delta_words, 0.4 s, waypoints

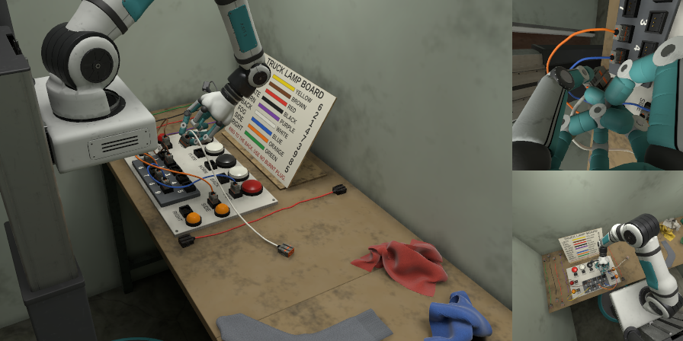R -177 702 1276, -71 68 -19, 68 58 -45, 15, tips 0 -21 151, 25 -10 108, -4 -6 133, -6 17 144, 20 6 93. Base. Camera 894, 0 54 84, 100 -1 0

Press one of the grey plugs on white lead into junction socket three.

R left 1 down 2 away 77 tipnear 21 cw 21 tipright 16 close 14t500520489m500500499r504479489l499500501 B500500500
